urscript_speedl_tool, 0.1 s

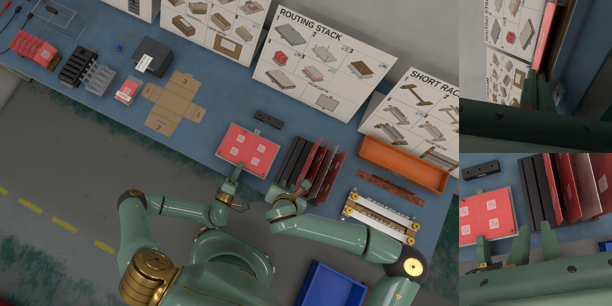R 190 930 84, 24 84 48, 89 0 -45, 17. L 47 1069 174, 44 6 89, -3 100 -5, 1. Base. Camera 1101, 0 98 20, 100 0 0

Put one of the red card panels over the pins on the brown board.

speedl(in_tool([0.000, 0.000, 0.000, 0.00, 0.00, 0.00]), a=5) # right
rq_move(215) # right
speedl(in_tool([0.004, -0.011, -0.006, 0.00, 0.00, 0.00]), a=5) # left
rq_move(255) # left
set_base([0.000, 0.000, 0.00])
